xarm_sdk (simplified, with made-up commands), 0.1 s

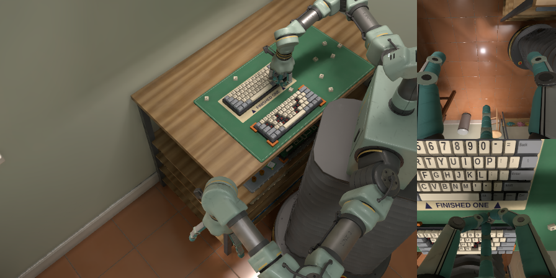R 405 -306 71, 0 0 -100, -86 -52 1, 8, tips 0 -5 145, 14 7 146, -13 7 146. L 403 433 245, 0 0 -100, 0 -100 0, 142, tips 0 82 147, 71 -41 147, -71 -41 147. Base. Camera 257 825 1386, 21 -50 -84, -94 -34 -4
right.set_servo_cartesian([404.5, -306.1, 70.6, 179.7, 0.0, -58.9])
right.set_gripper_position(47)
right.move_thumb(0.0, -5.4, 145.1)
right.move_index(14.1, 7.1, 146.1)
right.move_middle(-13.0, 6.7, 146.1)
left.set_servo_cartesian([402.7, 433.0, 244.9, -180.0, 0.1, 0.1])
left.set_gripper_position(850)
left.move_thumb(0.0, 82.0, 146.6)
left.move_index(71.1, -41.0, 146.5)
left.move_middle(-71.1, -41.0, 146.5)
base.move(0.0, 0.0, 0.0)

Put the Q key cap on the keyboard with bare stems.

right.set_servo_cartesian([405.7, -231.5, 70.5, 179.6, 0.0, -83.4])
right.set_gripper_position(0)
right.move_thumb(0.0, -3.3, 143.4)
right.move_index(7.7, 4.6, 142.7)
right.move_middle(-7.0, 4.3, 143.6)
left.set_servo_cartesian([402.6, 432.9, 244.9, -180.0, 0.2, 0.1])
base.move(-0.1, 0.1, 0.0)
